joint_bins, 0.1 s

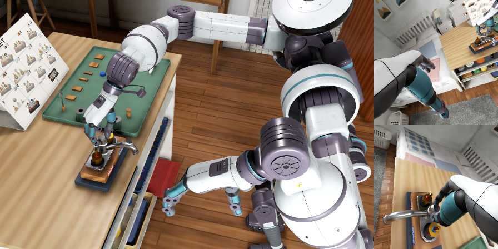R joints 122 9 -84 83 70 -63 31, 788 257 973, 0 0 -100, 69 72 0, 10, tips 18 37 153, 26 80 155, 9 56 88. L joints 15 78 72 104 87 -108 3, 451 679 1228, 1 0 -100, -100 0 -1, 119, tips 21 14 152, 30 -130 154, 6 -130 154. Torso joints 351. Camera 505 1171 1927, 0 -73 -68, -100 -6 6

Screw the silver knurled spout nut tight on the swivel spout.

128 128 128 128 128 128 128 19 127 122 129 127 134 129 128 128 128 128 128 128 128 128 128 128 255 128 128 128 128 128 128 128 128 128 128
